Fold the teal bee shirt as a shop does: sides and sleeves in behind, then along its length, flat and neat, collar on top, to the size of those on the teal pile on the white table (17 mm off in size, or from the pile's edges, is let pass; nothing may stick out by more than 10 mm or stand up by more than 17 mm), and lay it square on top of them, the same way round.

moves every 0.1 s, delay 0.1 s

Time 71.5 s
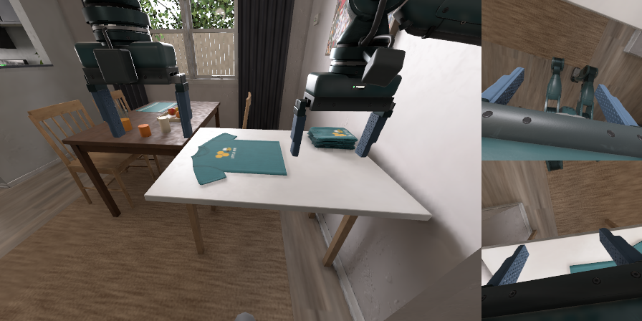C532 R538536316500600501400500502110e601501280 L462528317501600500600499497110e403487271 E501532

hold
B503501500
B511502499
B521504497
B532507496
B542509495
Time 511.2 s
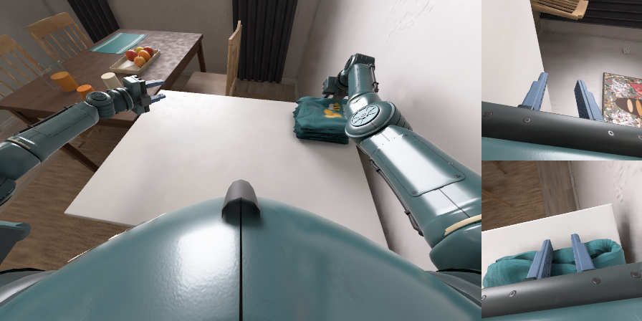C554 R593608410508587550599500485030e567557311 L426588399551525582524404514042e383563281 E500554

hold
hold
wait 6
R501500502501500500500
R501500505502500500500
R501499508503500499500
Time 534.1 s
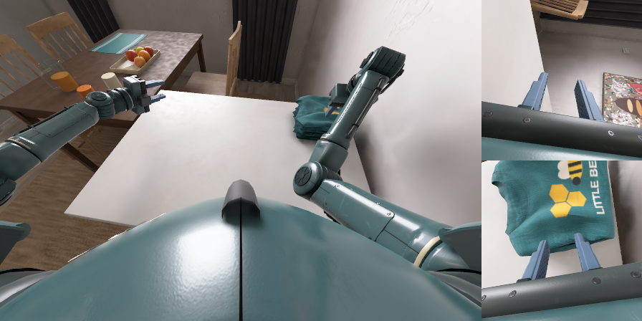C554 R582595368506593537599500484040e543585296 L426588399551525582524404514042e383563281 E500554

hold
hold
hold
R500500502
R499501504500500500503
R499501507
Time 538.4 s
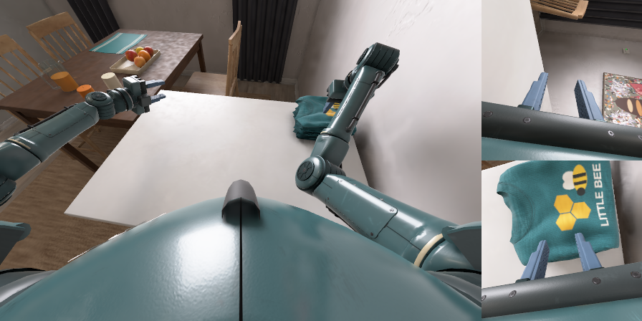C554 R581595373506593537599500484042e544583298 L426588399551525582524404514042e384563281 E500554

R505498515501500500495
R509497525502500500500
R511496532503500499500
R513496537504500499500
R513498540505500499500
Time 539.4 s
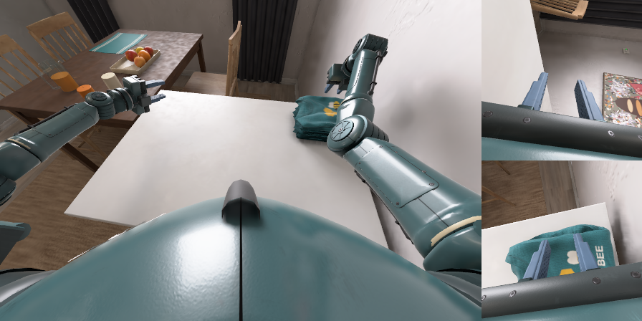C554 R592595409508585552599500485037e561561310 L426588399551525582524404514042e383563281 E500554

R506504519505500499500
R503502510503500499500
hold
hold
hold
R501502501
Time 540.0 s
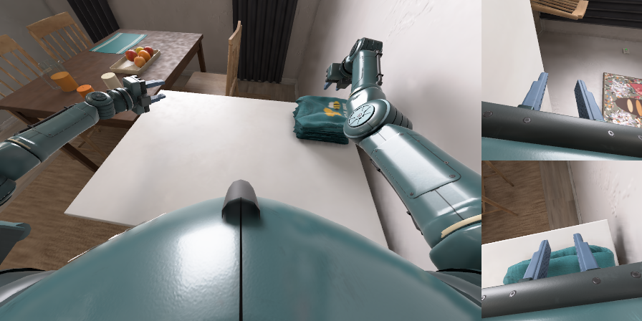C554 R593596414509582556599500485037e565557312 L425588399551525582524404514042e383563281 E500554

R501503502501500500500
R502504503
R501505503501500500500
R501506503
R501507503502500500500
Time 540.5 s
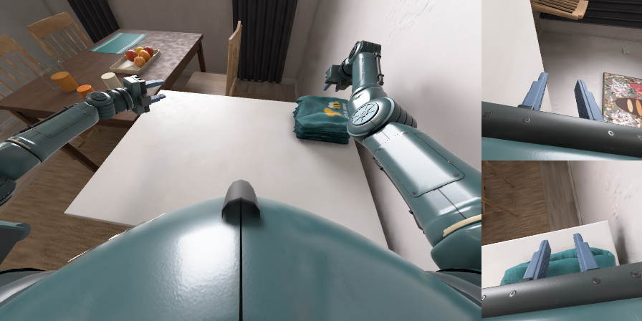C554 R594598415509581558599500485037e567555312 L426588399551525582524404514042e383563281 E500554

R502506502
R501507501
R500508500
R500508499
R499507498499500500500
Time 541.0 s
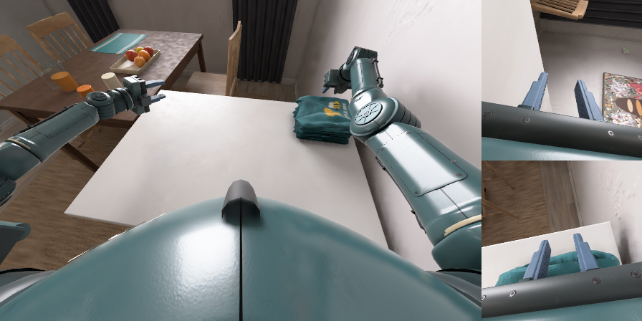C554 R594602416509580559599500484037e568556311 L426588399551525582524404514042e383563281 E500554

R499505497498500500500
R499504495496500500500
R499502493495500501500
R499500492495500501500
R499501492495500501500
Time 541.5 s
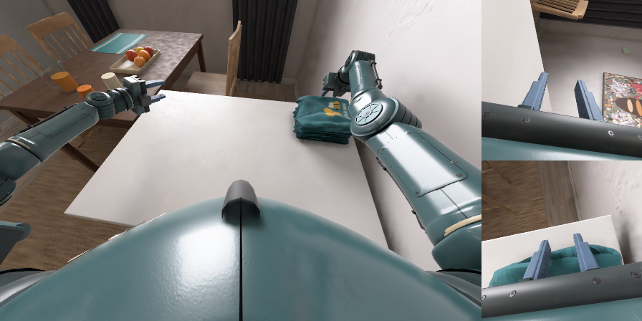C554 R594604413508584554599500484037e568556311 L426588399551525582524404514042e383563281 E500554

R499502492495500501500
R499502492495500500497
R498503493496500500500
R499503494497500501500
R500504495497500501500
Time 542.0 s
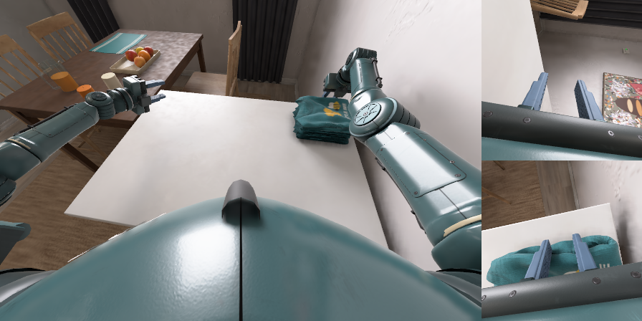C554 R593605409507588547599500485034e568556311 L426588399551525582524404514042e384563281 E500554

R500505496497500500500
R499504497498500500500
R499504498
R500503498499500500500
R500502499
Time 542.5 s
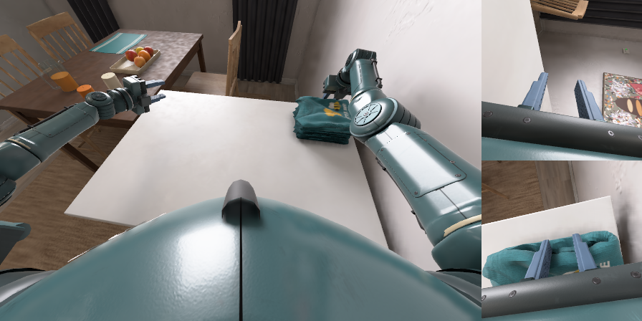C554 R593607408507590544599500485034e568556312 L426588399551525582524404514042e384563281 E500554

hold
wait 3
R500502499
R500502499499500500500
R500501498
R500501498498500500500
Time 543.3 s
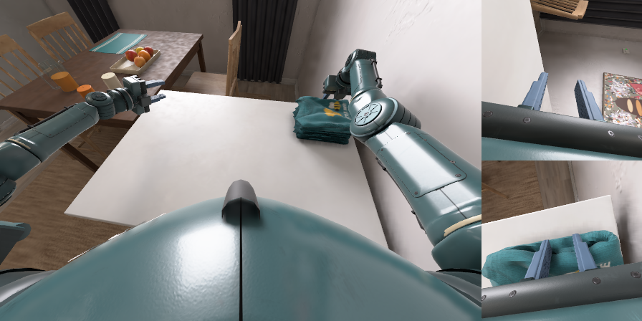C554 R593607408507590543599500484034e568555312 L426588399551525582524404514042e384563281 E500554

R499501498
R499501497
R499502497499500501500
R499501497
R500501497498500500500
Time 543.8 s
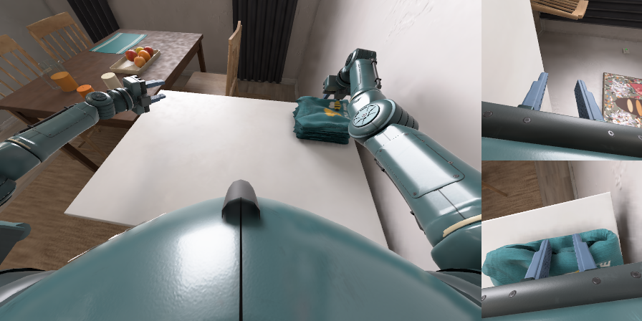C554 R593607407506591542599500484034e568556311 L426588399551525582524404514042e384563281 E500554

R499501497
hold
hold
hold
R500499500
R501498500
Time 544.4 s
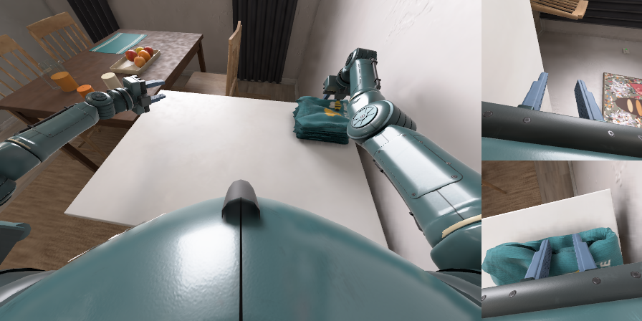C554 R592607406506591540599500484034e567557311 L426588399551525582524404514042e384563281 E500554

R501496501
R501493502
R501491503501500500500
R501492504502500500500
R500492504502500500500
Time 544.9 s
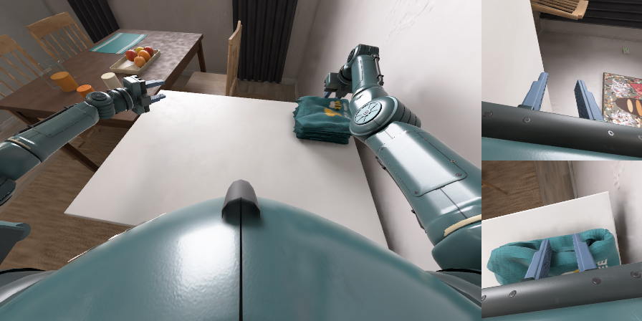C554 R593604406506591541599500484034e568555312 L426588399551525582524404514042e383563281 E500554

R500492503502500500500
R500492502
R500492501
R500491500
R500492499
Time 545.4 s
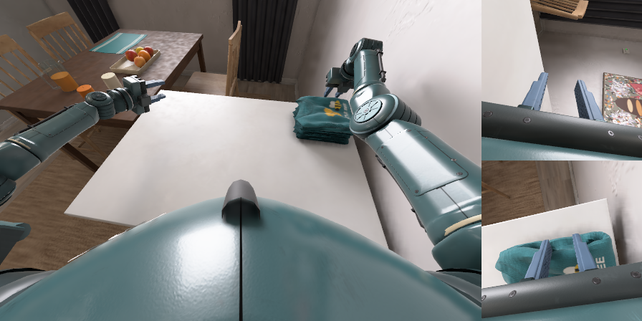C554 R593600407506590543599500484034e567554312 L426588399551525582524404514042e383563281 E500554

R499493499
R499493499
R499494499
R500496499
hold
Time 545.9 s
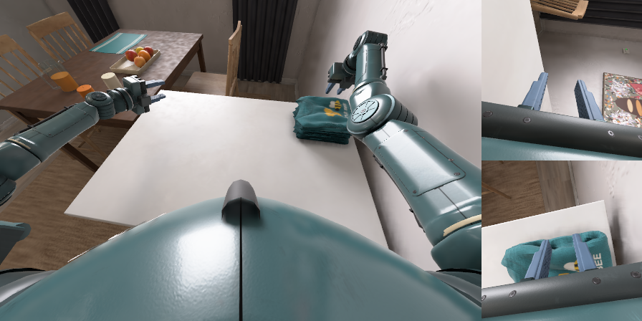C554 R593596407506590543599500484034e566554312 L426588399551525582524404514042e384563281 E500554

hold
hold
R499499497500500500503
R499499493499500500504
R498499489497500500500
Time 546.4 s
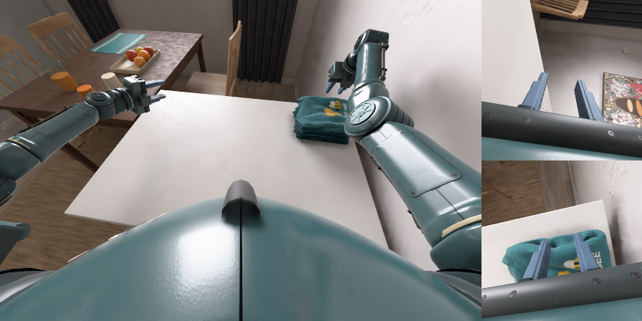C554 R592595405506590542599500484038e564557312 L426588399551525582524404514042e384563281 E500554

R498499486496500500500
R497500484496500501500
R497500483496500501500
R497501482496500501503
R496502481495500500500
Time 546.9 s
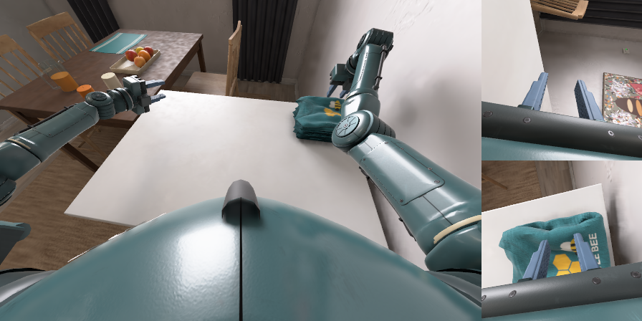C554 R591595397505593536599501484041e560563310 L426588399551525582524404514042e383563281 E500554

R497505484495500500500
R498509487496500501500
R499512492
R500513497499500500500
R500511500
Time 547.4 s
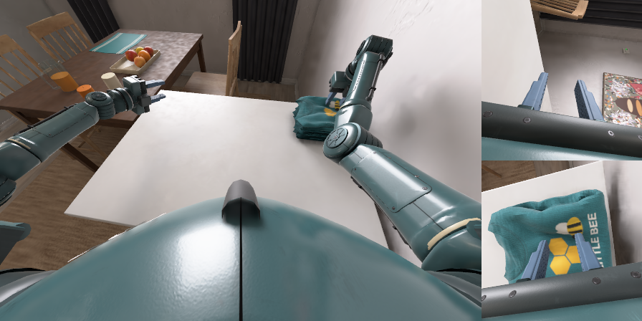C554 R590599391504595531599500484041e558568308 L426588399551525582524404514042e383563281 E500554

R501509500
R500506500
hold
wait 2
R500499501
R501500502
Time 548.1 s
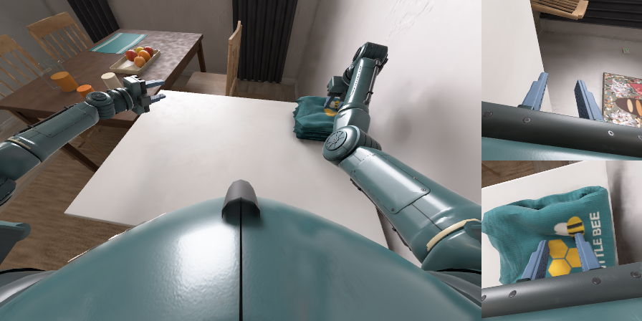C554 R590603391505595530599500484041e558569307 L426588399551525582524404514042e383563281 E500554

R501500504
R501500505501500500500
R501500505
R501500505501500500500
R501500506
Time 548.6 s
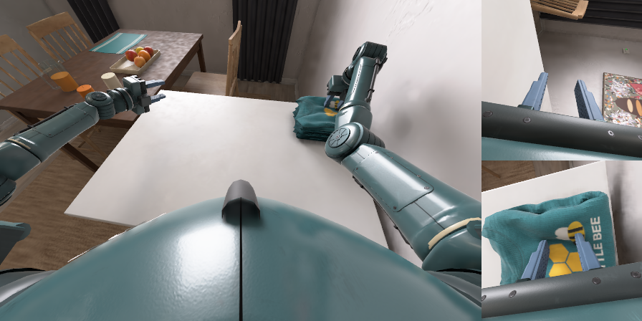C554 R590603393505595531599500484041e559567308 L426588399551525582524404514042e383563281 E500554

R501501506501500500500
R501501505
R501500505501500500497
R501500506501500500496
R501500505501500500509
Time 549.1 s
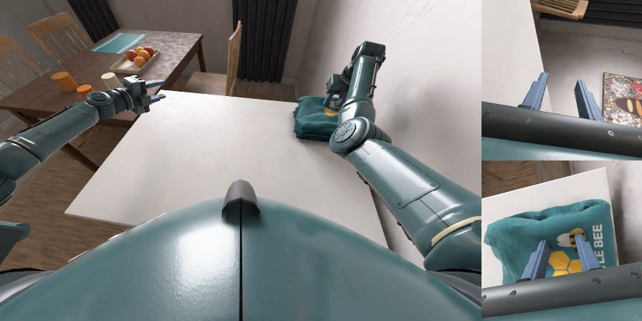C554 R591603396505594533599500484037e561564309 L426588399551525582524404514042e383563281 E500554

R501500504
hold
R500500501
hold
hold
hold
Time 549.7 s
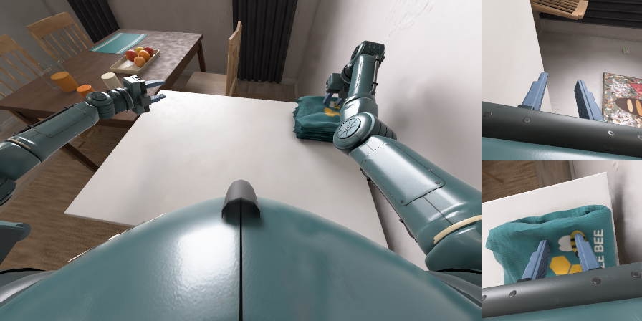C554 R591603398505594533599500484040e562563310 L426588399551525582524404514042e383563281 E500554

hold
R500500501501500499500
R500500502
R500501503
R501501504501500500500
R501500504
R501500504501500500500
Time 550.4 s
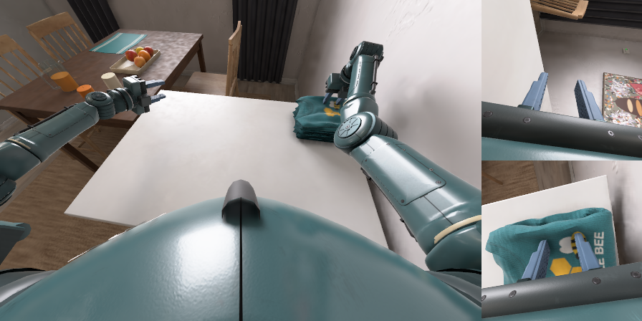C554 R591603399506594535599500485040e562562310 L426588399551525582524404514042e383563281 E500554

R501500504501500500500
R501501503501500500500
R500500503501500500500
R500500502501500500500
R500500501
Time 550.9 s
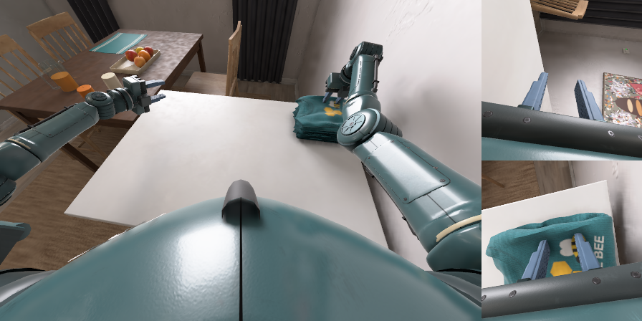C554 R591603401506593536599500485040e563561311 L426588399551525582524404514042e383563281 E500554

hold
hold
R500498500
R500495500
R500492501
R500490501
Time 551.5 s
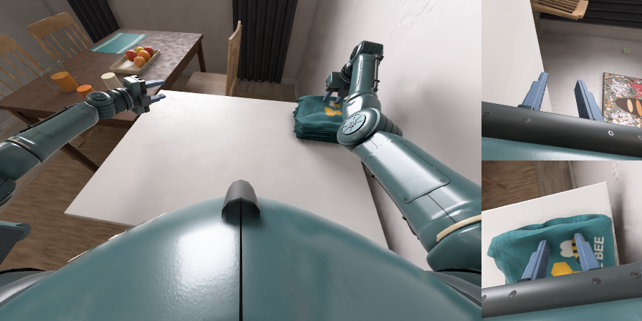C554 R592602401506593537599500484040e563561311 L426588399551525582524404514042e383563281 E500554

R500489500
R500488499
R498489499
R497490498
R497492498
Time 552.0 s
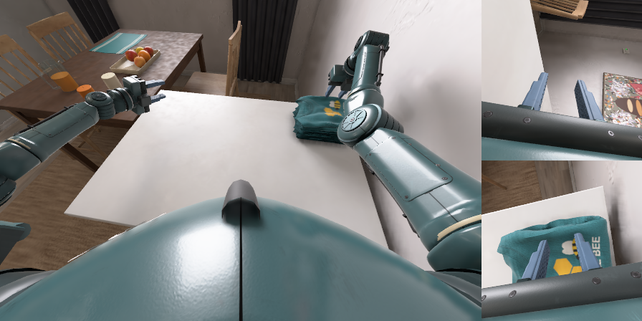C554 R591596401506593537599500485040e563559311 L426588399551525582524404514042e383563281 E500554

R499495499
R499498499
hold
hold
hold
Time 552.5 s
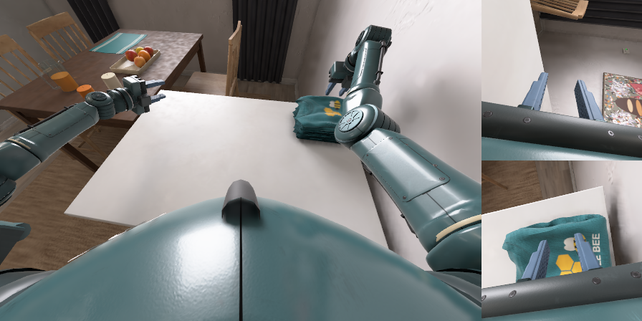C554 R590594400506593537599500485040e561559311 L426588399551525582524404514042e383563281 E500554

R500500502501500500496
R500500504
R500501506502500500494
R500501508
R500501509502500499494
R501501508503500499500
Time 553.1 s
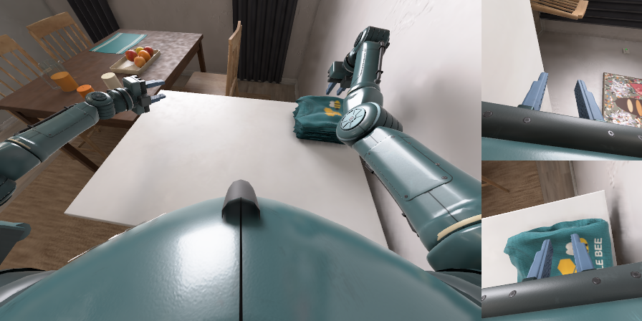C554 R590594403506592539599500485026e563557312 L426588399551525582524404514042e383563281 E500554

R501504507503500500494
R502505507503500500500
R501505507502500500496
R501505506502500500500
R501504504
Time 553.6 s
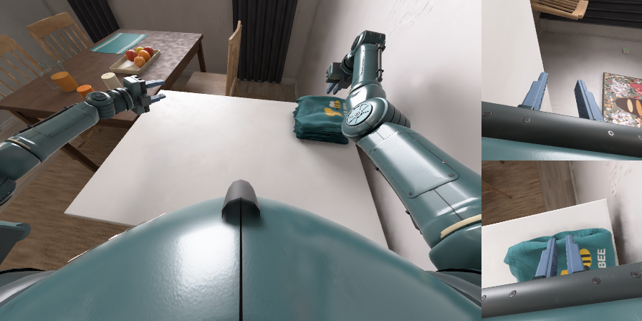C554 R591596407506590543599500485014e564555312 L426588399551525582524404514042e383563281 E500554

R501504503501500499500
hold
hold
hold
R500502500
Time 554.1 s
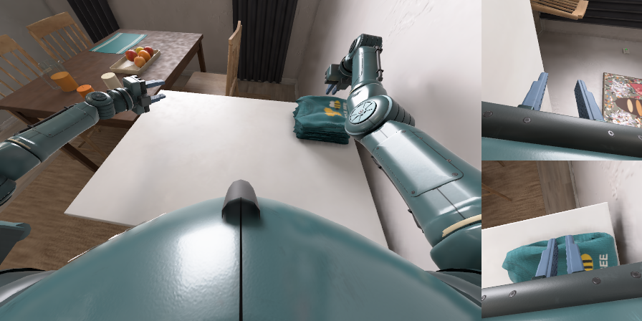C554 R591597408507589545599500485014e565555312 L426588399551525582524404514042e383563281 E500554

R500504500
R500505499
R500507499
R499508500
R500508500
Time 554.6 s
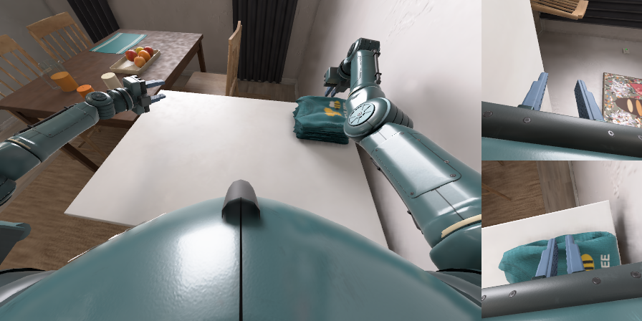C554 R591601408507589545599500485014e565556312 L426588399551525582524404514042e383563281 E500554

R500508500
R500508499499500501500
R500508499
R500507499
R499506499499500500500
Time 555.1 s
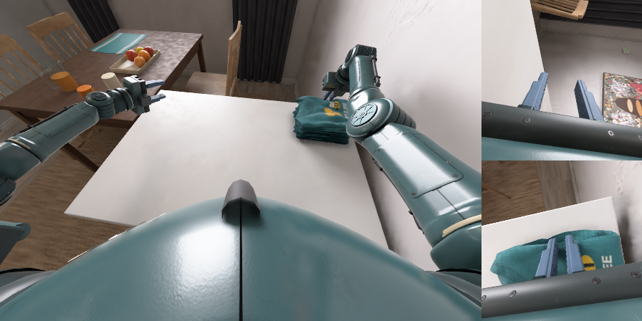C554 R591605408507590544599500484014e566557312 L426588399551525582524404514042e383563281 E500554

R499504499
hold
hold
hold
R500501500500500500506
hold
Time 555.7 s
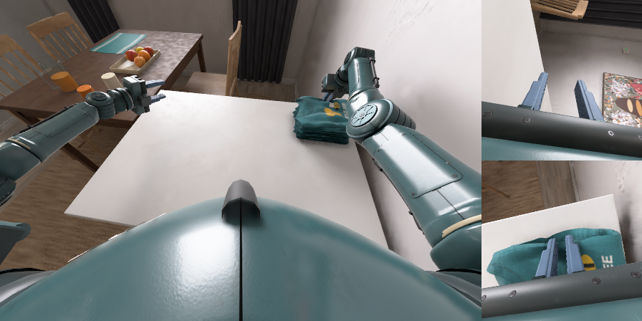C554 R591606408507590543599500484014e566556312 L426588399551525582524404514042e384563281 E500554

hold
hold
R500501500500500500507
hold
hold
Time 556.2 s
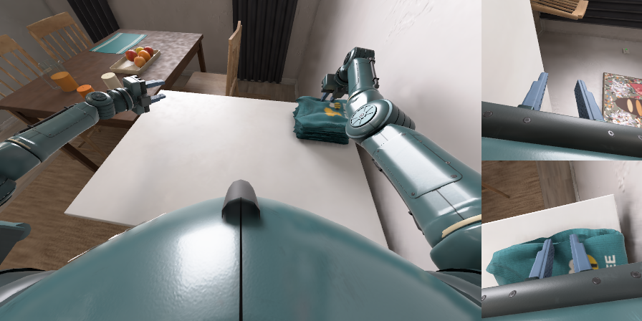C554 R591606408507590543599500485026e566557312 L426588399551525582524404514042e384563281 E500554

hold
R501501500500500500507
hold
hold
hold
R501501500500500500507
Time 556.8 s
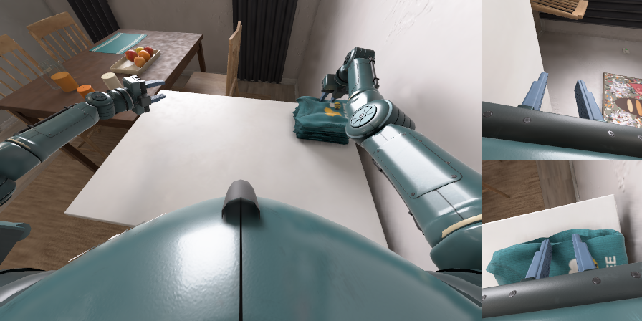C554 R591606408506590544599500485033e566557312 L426588399551525582524404514042e384563281 E500554

hold
hold
hold
R500501500499500500507
hold
hold
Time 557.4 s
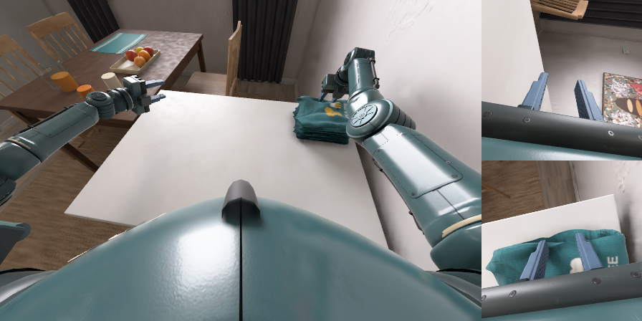C554 R591606408506590543599500485046e567556312 L426588399551525582524404514042e384563281 E500554

hold
R501500500500501500507
hold
hold
hold
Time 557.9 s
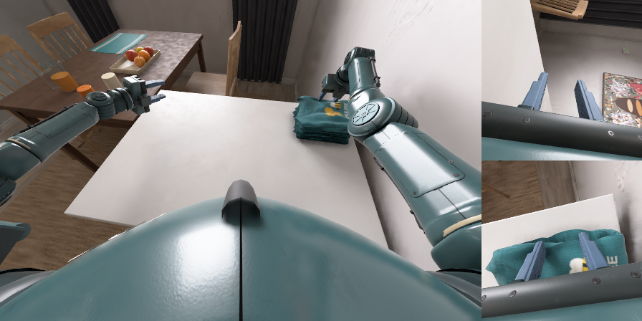C554 R591606408507590543599500484052e567556312 L426588399551525582524404514042e383563281 E500554

R500501500500500500506
hold
hold
hold
R499500500500500500507
hold
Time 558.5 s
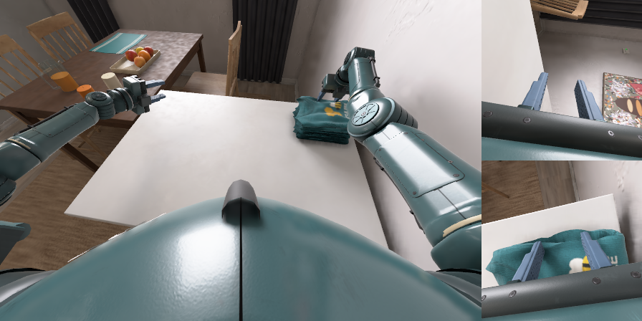C554 R591606408507590543599500484062e567556312 L426588399551525582524404514042e384563281 E500554

hold
hold
R500501500500500500507
hold
hold
hold
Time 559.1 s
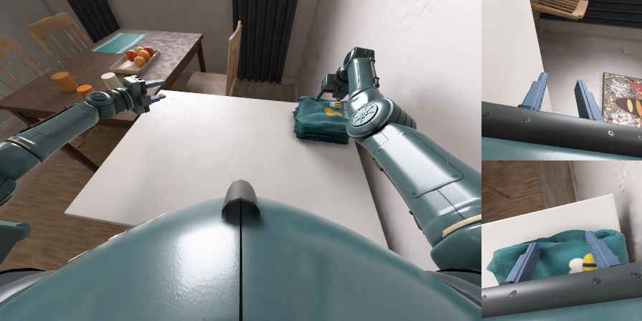C554 R591606408507590543599500484072e567556312 L426588399551525582524404514042e383563281 E500554

R500500500500500500506
hold
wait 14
R500498500
R500494500
R500490500
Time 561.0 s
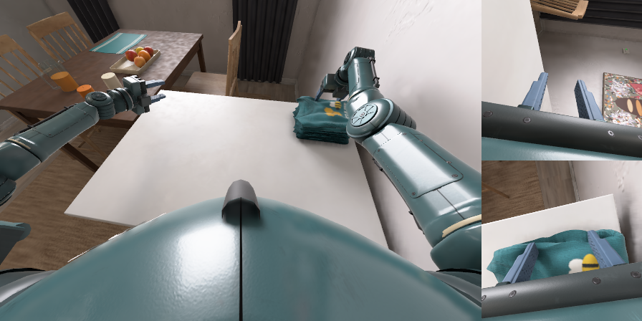C554 R591605408507590543599500484078e566556312 L426588399551525582524404514042e383563281 E500554

R500487500
R500486500
R500486499499500500500
R499487496498500500500
R497489493497500500500
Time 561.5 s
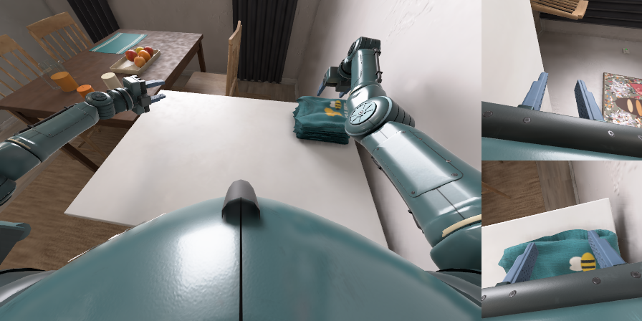C554 R591599407507590543599500484078e565555312 L426588399551525582524404514042e383563281 E500554

R495492490496500500500
R495493488497500501500
R495495490498500501500
R496497492498500500500
R498498496
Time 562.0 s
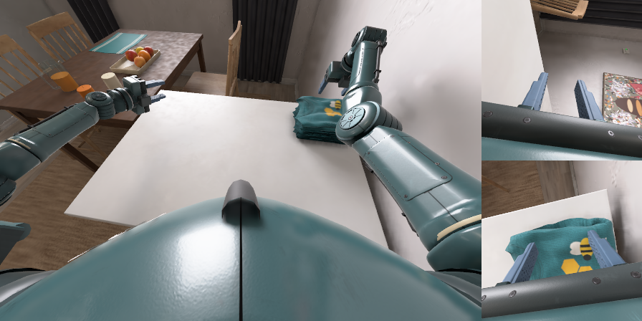C554 R589594402506592538599500484078e561558312 L426588399551525582524404514042e384563281 E500554

hold
hold
hold
R501500503501500500494
R502500506502500500500
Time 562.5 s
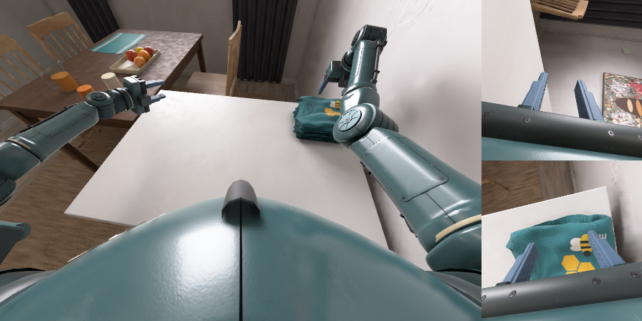C554 R588594401506593537599500484078e560559311 L426588399551525582524404514042e383563281 E500554

R503500510504500500494
R504501513506500499494
R505502515507500499494
R505502516507500499494
R504502516507500499494
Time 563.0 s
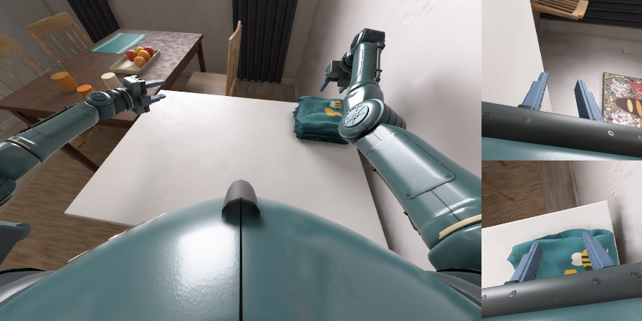C554 R591594409507588547599500484060e564556312 L426588399551525582524404514042e383563281 E500554

R503503516507500499494
R503506517508500499494
R503509516509500498494
R501511511508500499494
R500513506506500499494
